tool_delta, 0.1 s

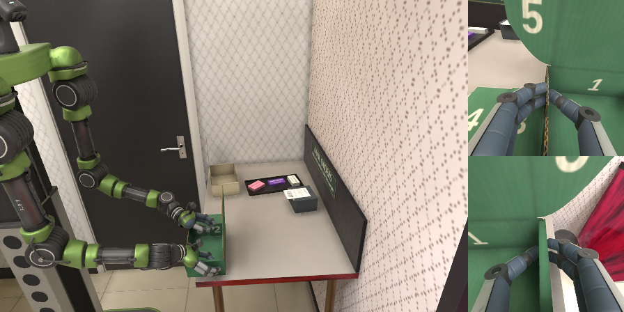R -123 898 855, 82 58 -5, 1 -10 -100, 6, tips 0 -16 144, 12 8 145, -12 6 146. L -150 879 1076, 91 42 2, 2 0 -100, 0, tips 0 9 144, 12 -5 146, -12 -5 146. Base. Camera 1797, -3 45 89, 100 6 0

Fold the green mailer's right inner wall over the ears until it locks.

R490498505500506500494t500504498i500498499m500492497 L499501501500500500500t500478488i500522487m500518491 B500500500
